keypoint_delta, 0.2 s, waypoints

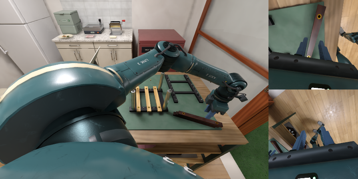R 513 243 -218, -1 100 0, -24 0 -97, 46. L 386 472 322, -1 100 0, -36 0 -93, 34. Base. Head 57 43. Camera 565, 0 68 73, 100 0 0

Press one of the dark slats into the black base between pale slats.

R500500500 L499531499501500504498499496 B500500500 E499500
